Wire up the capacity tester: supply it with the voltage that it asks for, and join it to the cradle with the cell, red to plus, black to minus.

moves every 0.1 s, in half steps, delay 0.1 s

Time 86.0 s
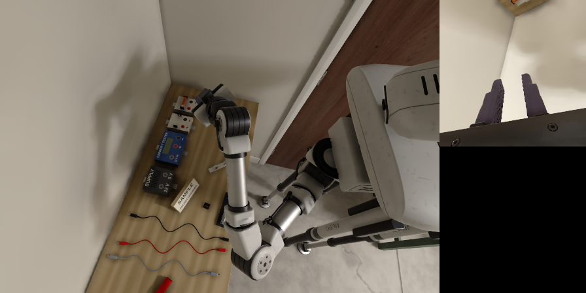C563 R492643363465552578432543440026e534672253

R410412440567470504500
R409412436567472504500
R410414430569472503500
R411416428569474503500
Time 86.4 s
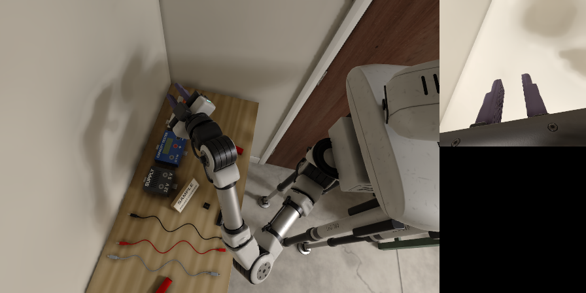C563 R473625350446512583442567453026e537686251

R412418423569476505500
R413420419568480507500e473552540
R416426414570482509500
R419432407571484511500
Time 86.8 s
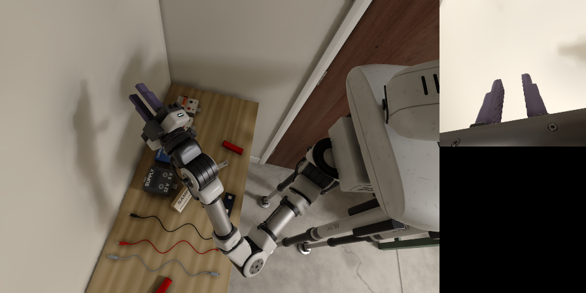C563 R456608333433471569445581480026e534697256

R424442404573486512500
R431454400574488516500
R439472398578492521500
R449490395579494525500
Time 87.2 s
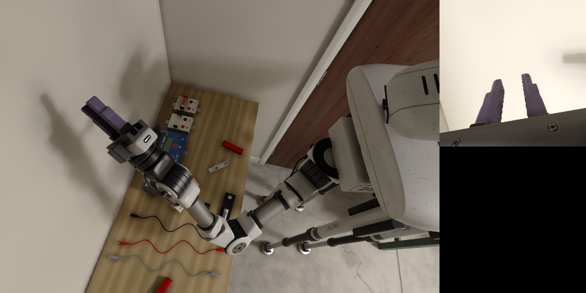C563 R441595313432437538438577516026e524709272

R459512397579496525500
R469528401581498527500
R478544405581500527500
R483558409583500526500e485496644
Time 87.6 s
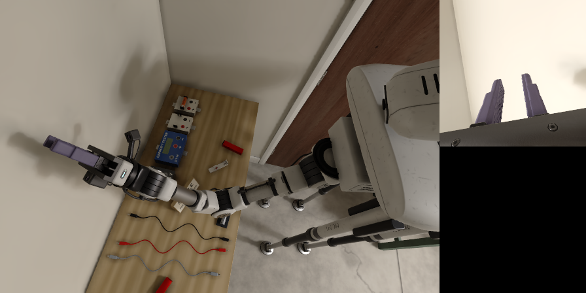C563 R433596290446416495425545548026e516719303

R488570414583500526500e489482627
R492578421585500524500e492470614
R499586430585500524500e494458605
R502590435584500522500e496448596
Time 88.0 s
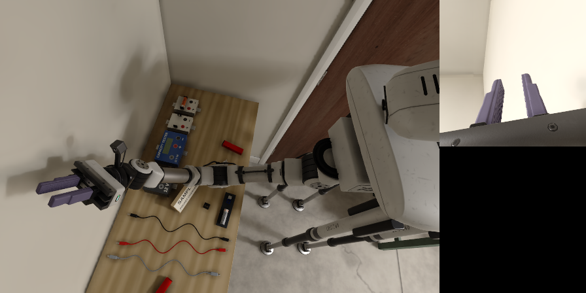C563 R431609272462424448421498561026e514717328

R502596444585502520500
R502600450585502518500
R501604456586502515500
R502606460586502513500e496416557
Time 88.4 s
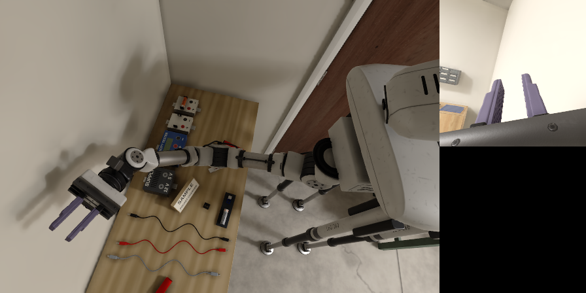C563 R431627260470455416424458549026e513706344

R502608468586504513500e496406550
R504608474586504513500e496406534
R503608481586504513500e496408517
R502608485584502514500e495406503
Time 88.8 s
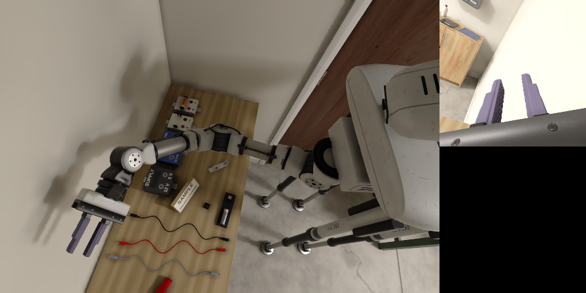C563 R432651251470514406431428511026e512689354

R501606489584502514500
R500602494584502516500
R500600498584502520500e493420463
R499598502582498522500e492428452
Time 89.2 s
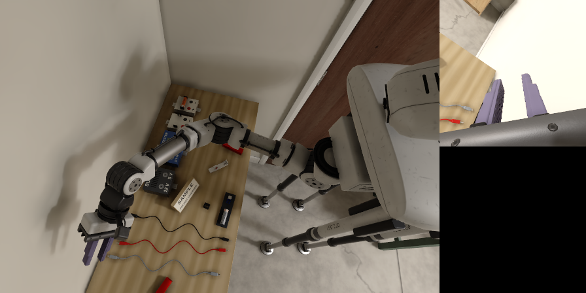C563 R433674249464561430440427467026e511671352

R497598505581496525500e492440446
R495596503579492527500e491456438
R495602503576488530500e491470438
R495604503572484533500e491484440
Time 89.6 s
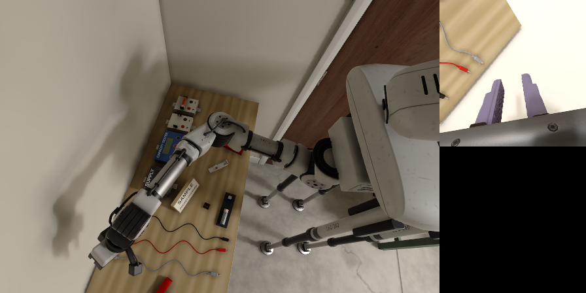C563 R432694249452583471453448429026e509659342

R493610504568480532500e490500443
R490614502564476531500e488518445
R488624503554474527500e486538452
R486630503543476524500e487550458
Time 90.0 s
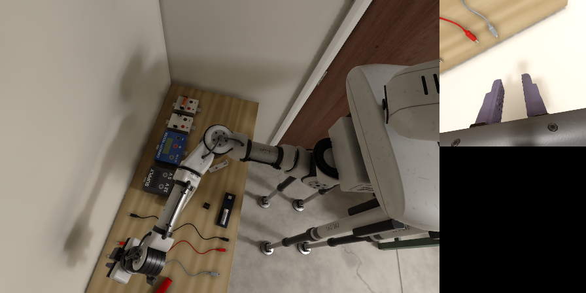C563 R430714250436577500471476407026e507659330

R484620504526484514500e489554466
R486602502514492507500
R488570501
R492546502
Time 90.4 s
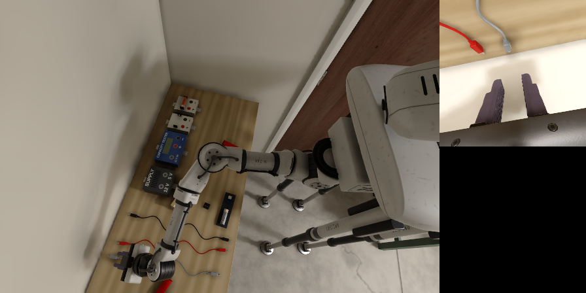C563 R427741251425565510487500401026e505669322

R494520501
hold
hold
hold
